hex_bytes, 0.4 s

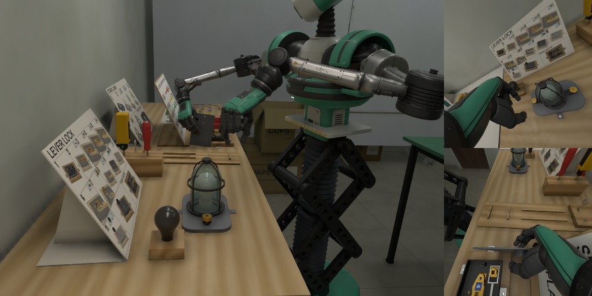R -93 401 1527, 54 83 14, -20 29 -94, 35, tips 15 21 124, 23 72 126, 6 70 125, -10 40 69, -22 39 60. L 44 247 847, 0 100 0, 93 0 36, 15, tips 15 -26 125, 15 -68 126, 6 -43 74, -10 -40 66, -21 -39 59. Base. Camera 488, 1 31 95, 100 -4 0

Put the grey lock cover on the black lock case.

8BB7C46C18178357F4A1880080080080080080080E80C8008017FE7E9800800800800800800800800800D6E800800800800800800800800800800800800800800800800800800
